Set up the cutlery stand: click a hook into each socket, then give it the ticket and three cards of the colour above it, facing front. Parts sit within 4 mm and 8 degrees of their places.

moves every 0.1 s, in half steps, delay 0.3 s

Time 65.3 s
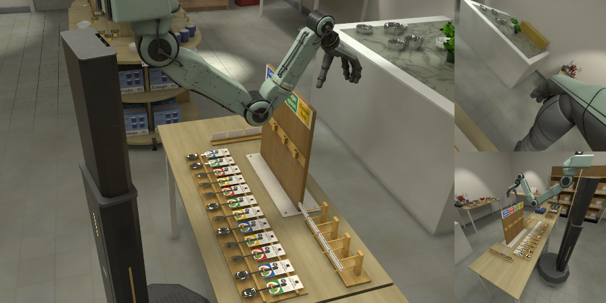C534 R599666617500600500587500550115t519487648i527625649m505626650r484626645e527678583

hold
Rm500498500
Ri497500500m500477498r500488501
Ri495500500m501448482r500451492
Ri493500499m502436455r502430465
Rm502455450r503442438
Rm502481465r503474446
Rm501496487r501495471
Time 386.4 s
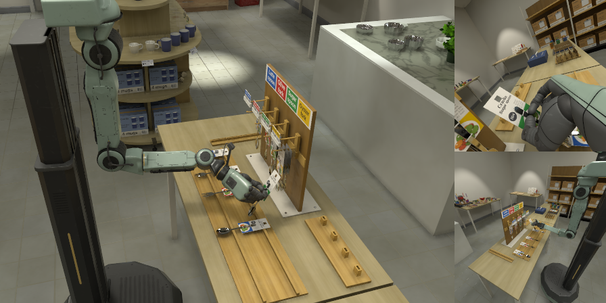C534 R540764580585548521523500403000t522544629i525567631m508554576r487551567e397731587

R478470588513498467500
R480470590513498467500
R490472585511498469500
R506478568508498477500
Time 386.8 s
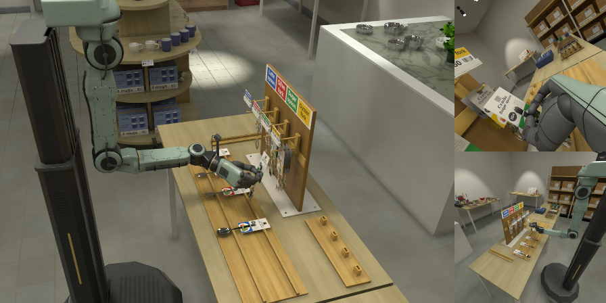C534 R535757599594525525525502403000t522544629i525567631m508554576r487551567e394731584

R518486546505498486500
R522494522
R519500506
R508500501
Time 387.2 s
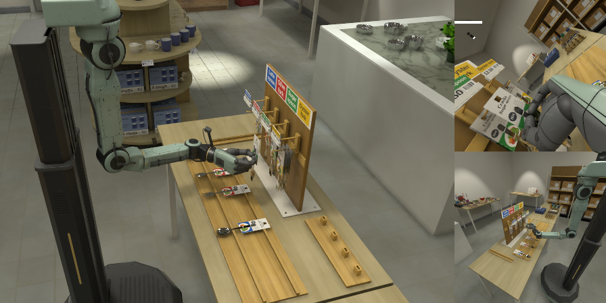C534 R533750617596502527527504404000t522544629i525567631m508554576r487551567e400731586

R502498500
hold
hold
R506500501502500500500
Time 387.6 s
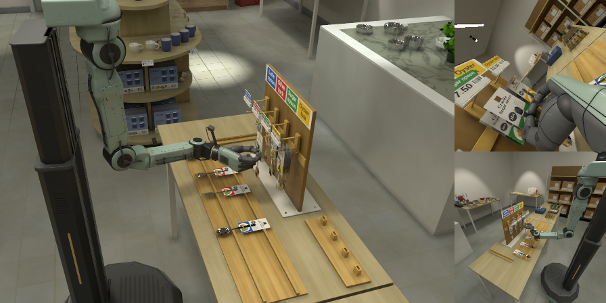C534 R536749621596499527527504404000t522544629i525567631m508554576r487551567e404731588

R514500503504502500500
R525502506504502500500
R535504509
R539506512502500502500
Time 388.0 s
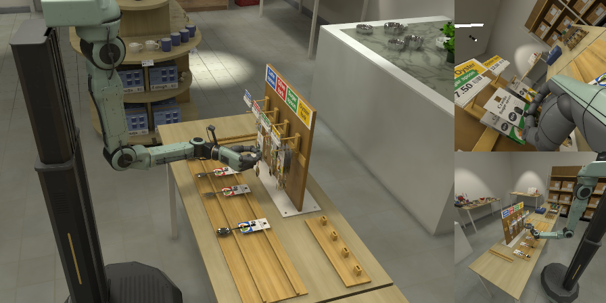C534 R537749621596499527527505404000t522544629i525567631m508554576r487551567e405731588

R537508513
R525506508
R512502503
hold
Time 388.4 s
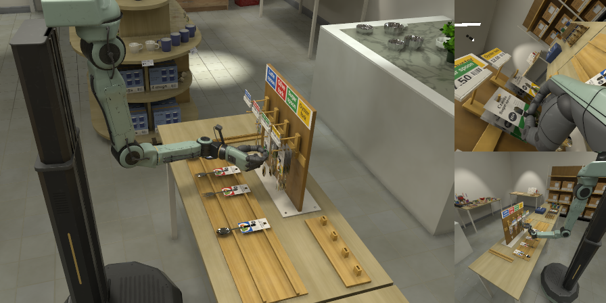C534 R545750623596498526526507404000t522544629i525567631m508554576r487551567e411731593

R500500500
hold
hold
R500502500
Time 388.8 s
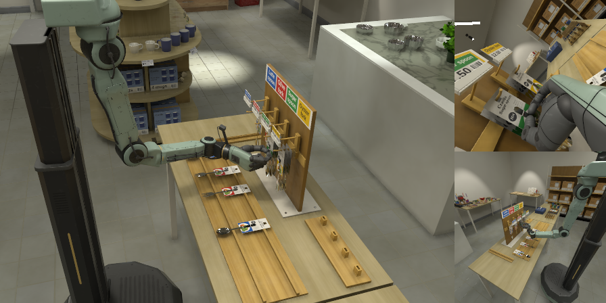C534 R548751624596498526526507404000t522544629i525567631m508554576r487551567e415731595

R502502500500502498500t501504498i500496497r500501500
R502502500t500501499i500498499r500501500
Rt500499500i500501500r500499500
Rr500499500
Rt500499500i500502500
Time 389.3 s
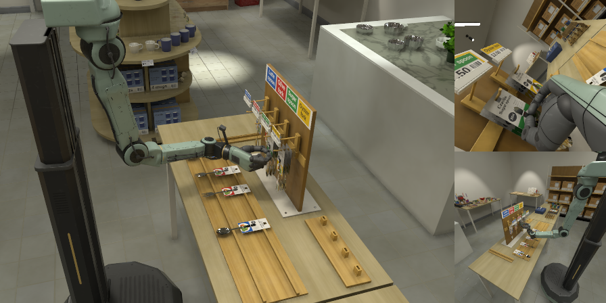C534 R548751624597498526526507404000t522543629i525567630m508554576r487551567e415731595

Rt500497500i500504500m500499505r500499504
Rt500498500i499504500m500500507r500498507
Rt500499500m500500507r500497508
R498500500m499500507r500499507
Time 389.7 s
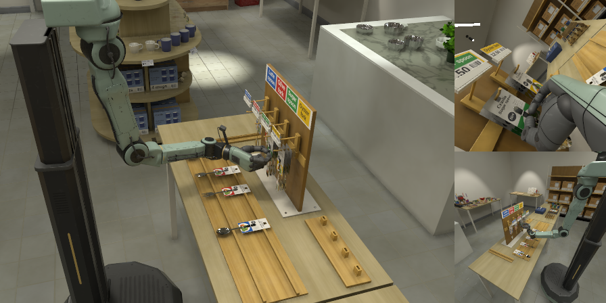C534 R548751624597498526526507404000t522542629i525569630m508554576r487551567e415730595

R488500497m499499506r500500505
R475500492
R456500484498500502500m500500502r500500502
R445504475497500506500
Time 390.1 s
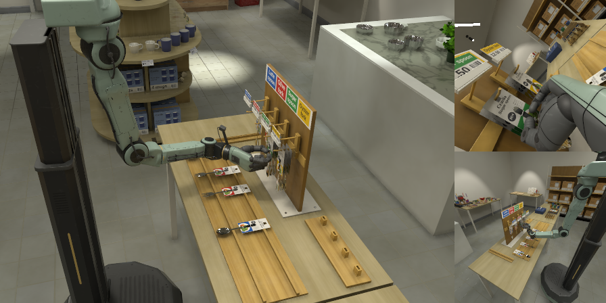C534 R547751624597498526526507404003t522541629i524572631m508553586r487548577e415730595

R451508466495500514500m500500501
R466514461494500523500
R480518458491500529500
R488522455489500533500
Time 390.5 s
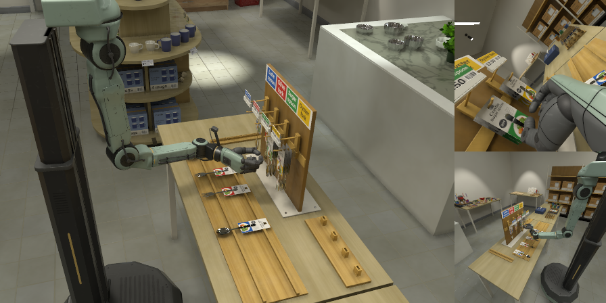C534 R538752619597502526525506403003t522541629i524572631m508553589r487548580e407731590

R490522453489500535500
R492520455489498535500
R490522457489498535500
R492522457489500535500
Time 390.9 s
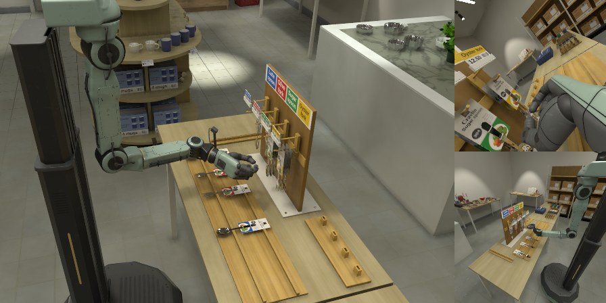C534 R533757609593526525524505403003t522541629i524572631m508553589r487548580e398731584

R492522455487500537500
R492522455487500537500
R492524455489500535500
R494524454489500535500
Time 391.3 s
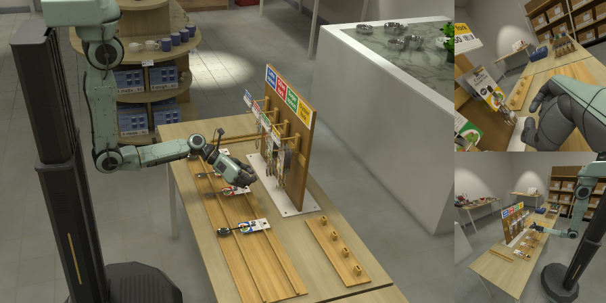C534 R531763599582552523524504403003t522541629i524572631m508553589r487548580e395731584

R494524454487500535500
R494522456487500535500
R494524456487500537500
R494524456489498537500
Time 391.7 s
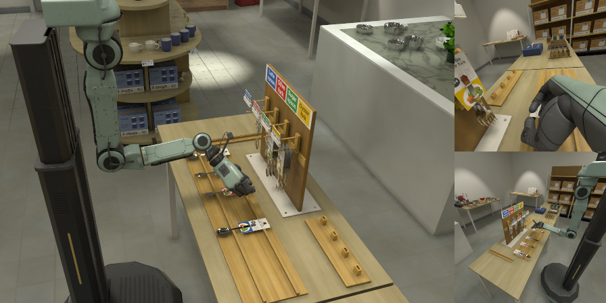C534 R529770589565574518524502403003t522541629i524572631m508553589r487548580e397731586

R496524456489498535500
R496526456487500535500
R494526456487500535500
R494526456489500535500
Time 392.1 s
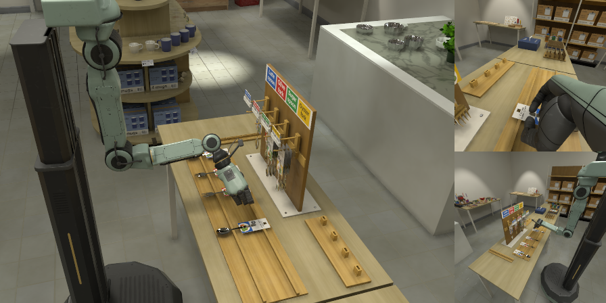C534 R526776579542590511525500403003t522541629i524572631m508553589r487548580e405731588

R496526454489500535500
R496528458489500533500
R497538470490500525500
R499542484495500514500
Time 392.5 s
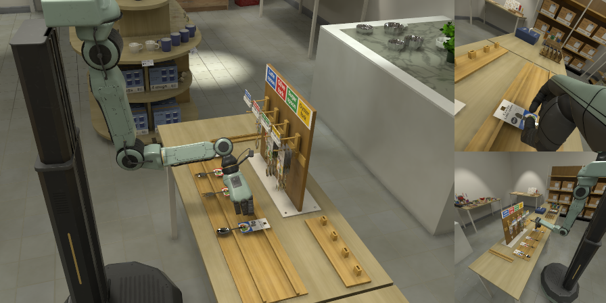C534 R524782569517599503525499403003t522541629i524572631m508553589r487548580e415731589

R497528492
R500508498498500500500
hold
hold
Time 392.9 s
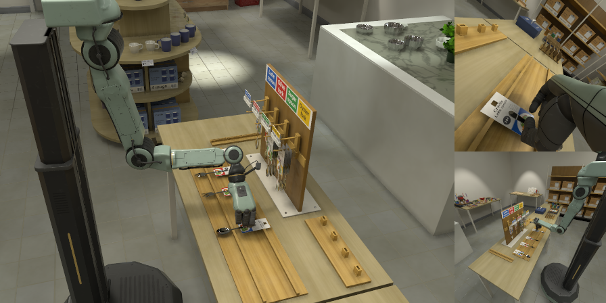C534 R523790563500600498526498403003t522541629i524572631m508553589r487548580e424729588

hold
R500516502
R502532502
R502530502502502500500
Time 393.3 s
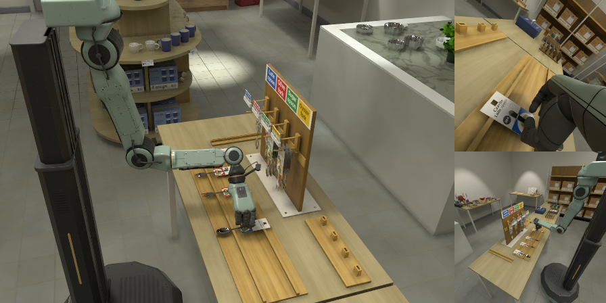C534 R523791563501600497526497403003t522541629i524572631m508553589r487548580e425729588

R500518500t500502500i500498500
R498508500500500500500t500505500i501495500
R498504500
Rt500499500i500495500
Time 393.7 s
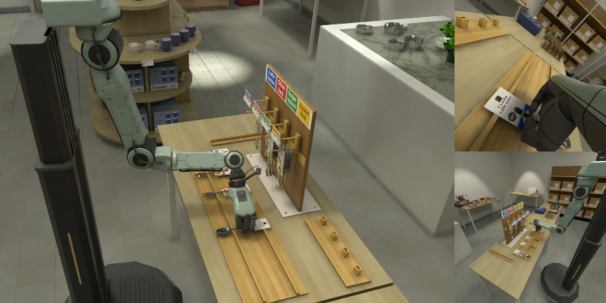C534 R523796563501600498525498403003t522541629i524572631m508553589r487548580e426729589

Ri500495500
Rt500500499i500499500
Rt500504498i500499499m500500499r500500499
Rt501507497i501498498m500500496r500500496
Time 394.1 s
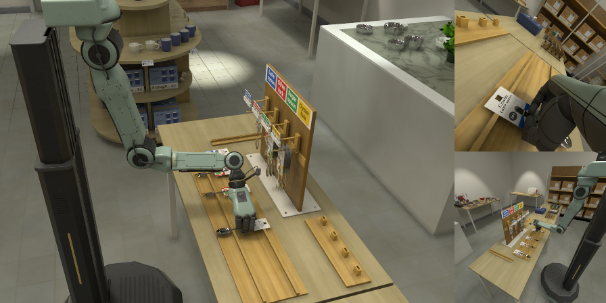C534 R523796563501600498525498403000t522543629i525567630m508553589r487548580e426729589

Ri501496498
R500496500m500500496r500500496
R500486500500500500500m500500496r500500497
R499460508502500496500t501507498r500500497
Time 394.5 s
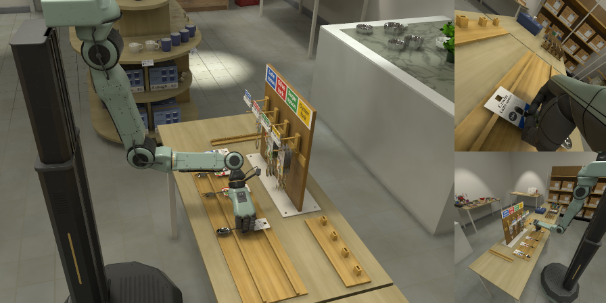C534 R523797563501600498525498403000t522543628i525567630m508553587r487548577e425729589

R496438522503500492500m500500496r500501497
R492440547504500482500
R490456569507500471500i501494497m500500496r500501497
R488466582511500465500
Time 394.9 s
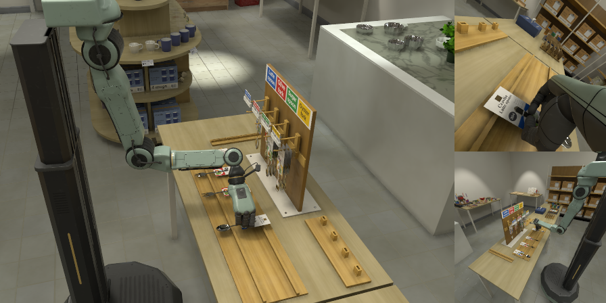C534 R523791565503600499525498403000t522544629i525567631m508553582r487548573e424729589

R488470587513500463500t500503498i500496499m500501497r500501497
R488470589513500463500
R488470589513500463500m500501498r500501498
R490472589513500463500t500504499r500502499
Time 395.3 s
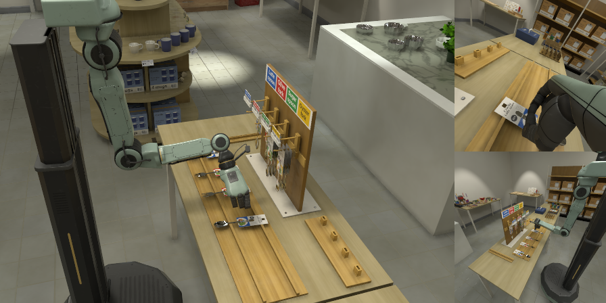C534 R521780580525597505525498403000t523548627i526563629m508553578r487550570e413731589

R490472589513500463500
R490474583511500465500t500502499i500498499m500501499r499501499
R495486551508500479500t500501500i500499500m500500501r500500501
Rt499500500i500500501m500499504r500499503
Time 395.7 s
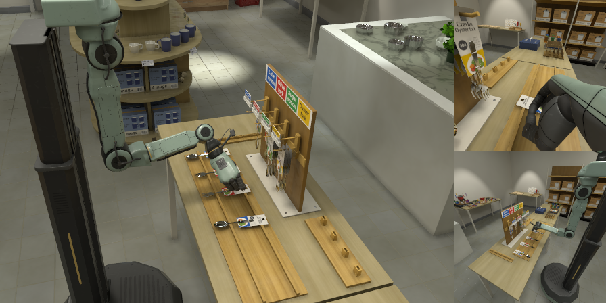C534 R520773600551585512524500403000t523548628i525563629m508554575r487551567e402731587

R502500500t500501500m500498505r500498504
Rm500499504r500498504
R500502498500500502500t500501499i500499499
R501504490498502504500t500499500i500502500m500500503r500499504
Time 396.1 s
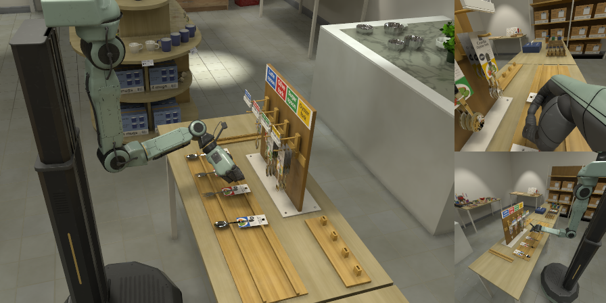C534 R519770609561577516523501403000t522547628i525563630m508553578r486551569e400731585

R502508478497502510500t500495500i499506500r500499506
R504514461494502521500t500494500i499508500m500497506r500499507
R505518447492504527500m500498505
R507522441493504531500m500499504
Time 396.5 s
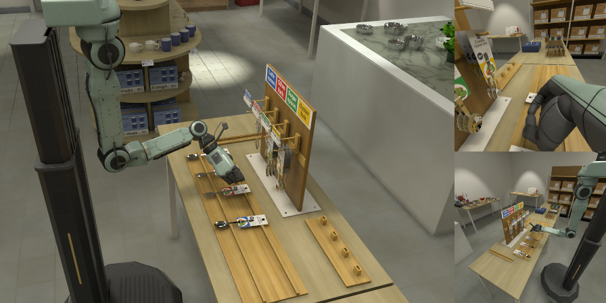C534 R519771607560579515523501403000t522547628i525565630m508553582r486549574e400731586

R506524439491504533500m500501502
R506522437491506533500m500501502
R506522435491506533500
R506524437491504533500m500501502
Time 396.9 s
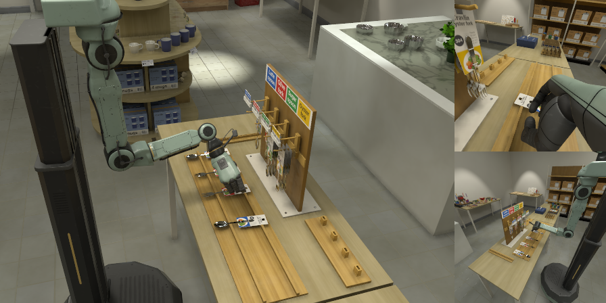C534 R520776595542590509520500402001t522541628i524572630m508551587r486548580e405731588

R506524437491504533500m500501501
R508526437491504531500
R507530445490504527500
R503538466494504519500
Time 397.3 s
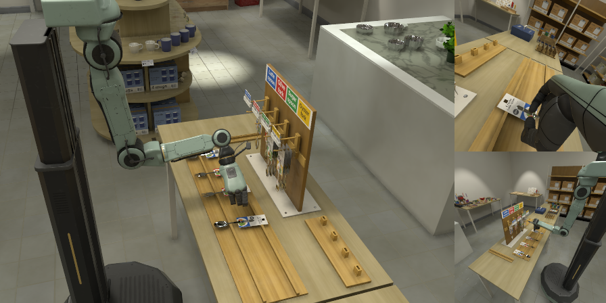C534 R520782581518598502517499402002t522541628i524572630m508552589r486548580e415731590

R501536484497502508500
R499520494
hold
hold
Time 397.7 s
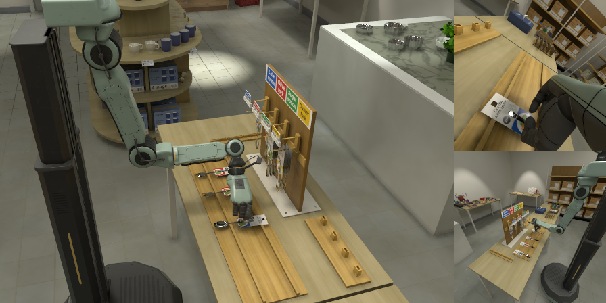C534 R521789571500600497515497401002t522541628i524572630m508552589r486548580e426729591

hold
R502516500
R502532500502500500500
R502528500
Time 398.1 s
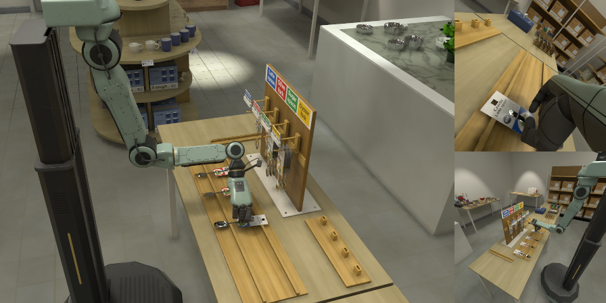C534 R521791570500600497515496401002t522541628i524572630m508552589r486548580e426729591

R502516500t500501500i500498500
R500508500t500504500i500495500
R500504500
Rt500504500i500495500
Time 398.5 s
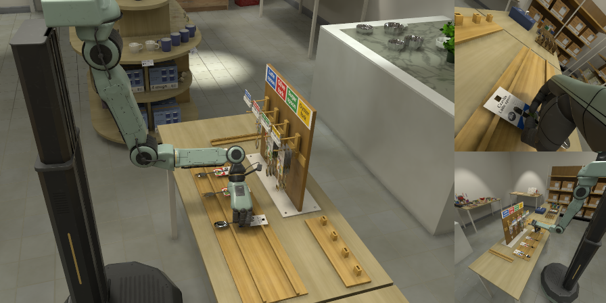C534 R521796570500600497515497401002t522541628i524572630m508552589r486548580e427729591

Rt500498500i500496500
Rt500499500i500499500
Rt501502499i501498499m500500499r500500499
Rt501505498i501497498m500500496r500500496
Rt501506498i501496498
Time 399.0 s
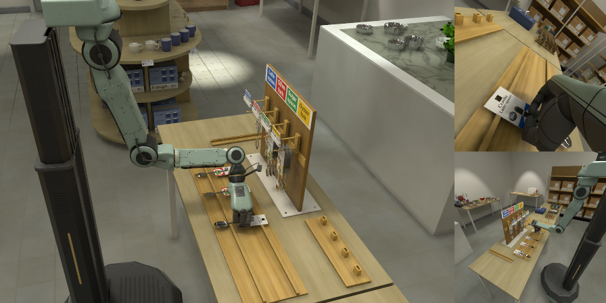C534 R521796570501600497515497401000t522542629i525566631m508552589r486548580e427729591

Rm500500496r500500496
Rt501506497i501495497m500500496r500500497
R500496498m500500496r500500497
R500484500m500500496r500501497
R499458508502500496500
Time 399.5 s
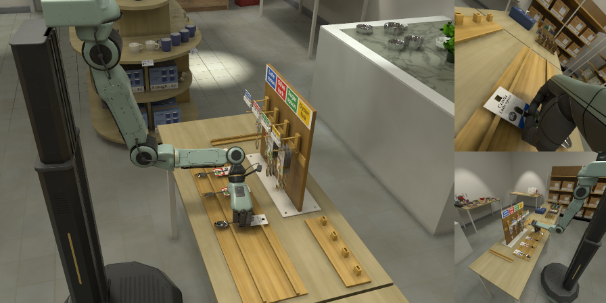C534 R521796570501600497515497401000t522543629i525567630m508552585r486548576e427729591

R498438520503500490500m500500496r500501497
R492442545504498482500
R490458565507498471500m500501497r500501497
R489466577509498465500
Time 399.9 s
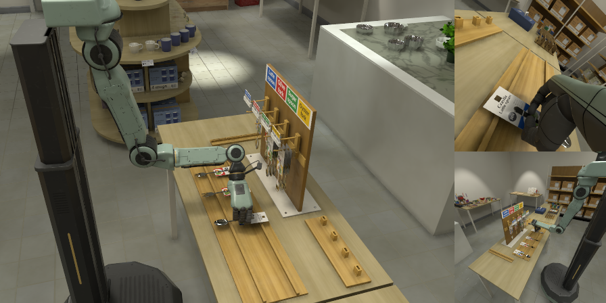C534 R521792571502600498515498401000t522543629i525567630m508552580r486549572e426729590

R490468583509498463500
R490470583511498463500m500501499r500501499
R490472581511498463500
R490472581510498461500
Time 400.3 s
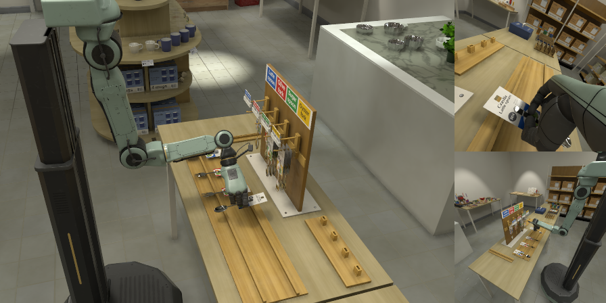C534 R520781584522598503516499401000t522543629i525567630m508553577r486550569e415731591

R492472583510498461500
R492472583511498463500
R492472583511498463500
R492474583511498463500
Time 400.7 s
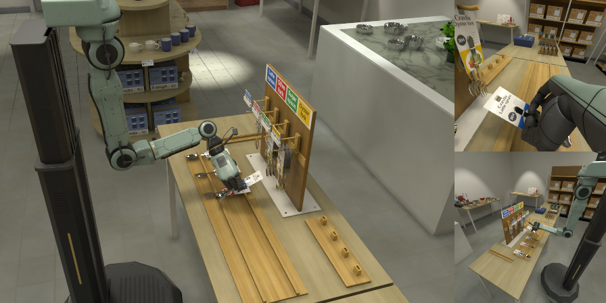C534 R519774602549587509517501401000t522543629i525567630m508554576r486551568e405731588

R492474583511498463500
R492474583511496463500
R493474581511496463500
R493474581511498463500
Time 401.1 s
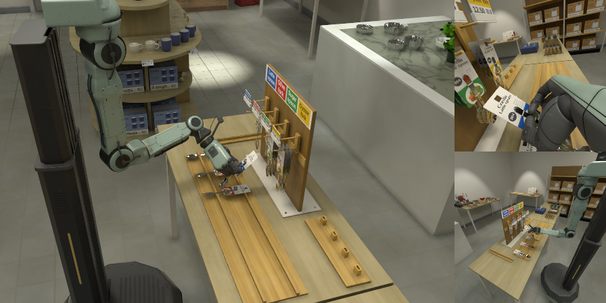C534 R518767621571568516518503402000t522543629i525567630m508554576r486551568e402731587

R494474583509498463500
R494474583509498463500
R496476583511498463500
R496476583511498463500
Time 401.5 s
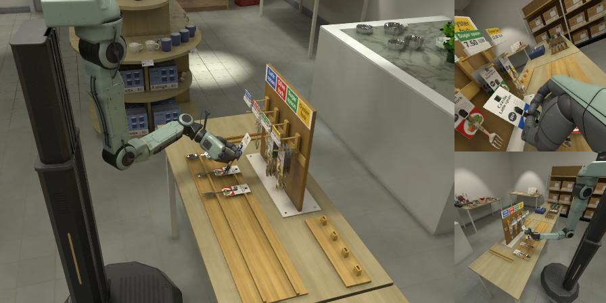C534 R516760639587544521521505402000t522543629i525567630m508554576r486551568e405731590

R499476578509498465500
R510480567507498471500
R523486554506498479500
R527492534503498490500
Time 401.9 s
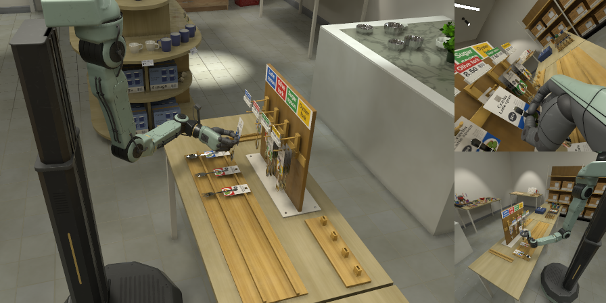C534 R515753658596516524523505403000t522543629i525567630m508554576r486551568e411730601

R523496514
R512500501
hold
hold
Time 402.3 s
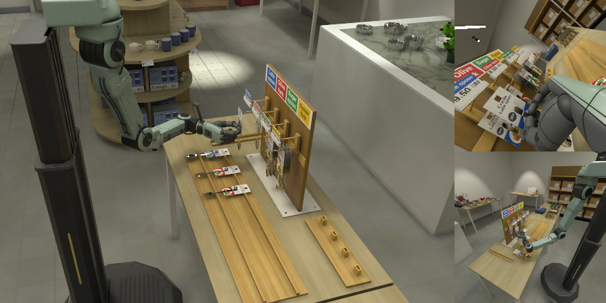C534 R519749670597498525525506403000t522543629i525567630m508554576r486551568e418727614

R500500500
hold
R506500501500498500500
R512500503500494502500
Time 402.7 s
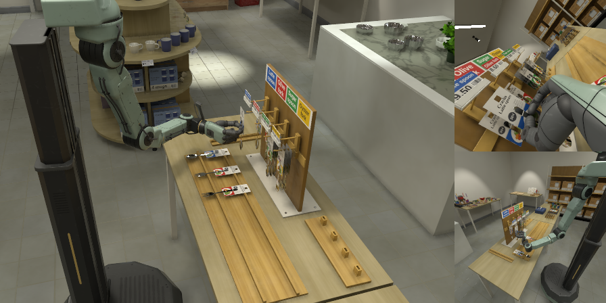C534 R521749670597499526526506403000t522543629i525567630m508554576r486551568e418727615

R520502504
R529504507502496502500
R539504512
R543506512
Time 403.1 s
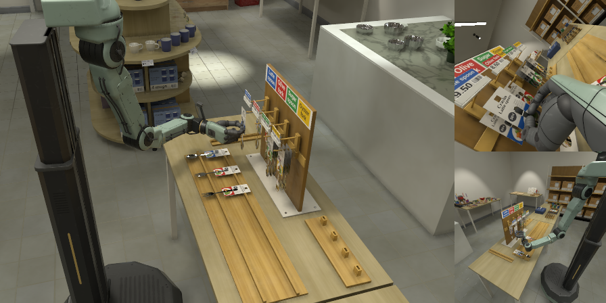C534 R523749671596499528528506404000t522543629i525567630m508554576r486551568e418727614

R541504512
R535504511
R521502506
R510502503
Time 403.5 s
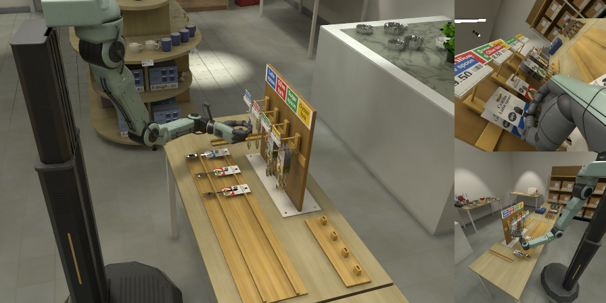C534 R531750674596499529529507405000t522543629i525567630m508554576r486551568e423725618

hold
hold
hold
R502500500
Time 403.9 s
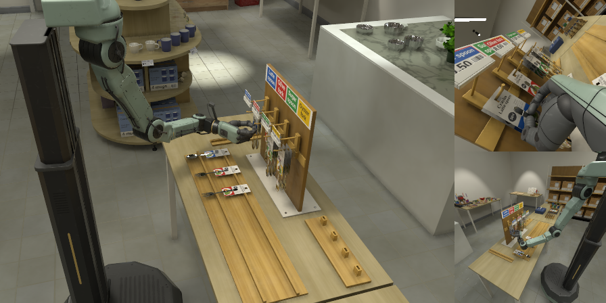C534 R536751675596499529529507405000t522543629i525567630m508554576r486551568e427722622

hold
hold
R500500500t501505498i500496498
Rt500502499i500499499
Rt500499500i500501500
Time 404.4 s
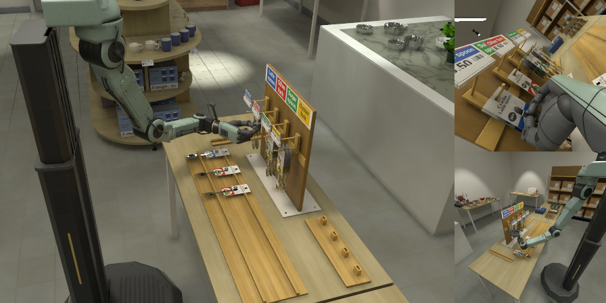C534 R536751675596500529529507405000t522543629i525567630m508554576r486551568e427722622

hold
Rt500498500i500501500
Rt500498500i499504500m500499505r500498504
Rt500499500m500499507r500497507
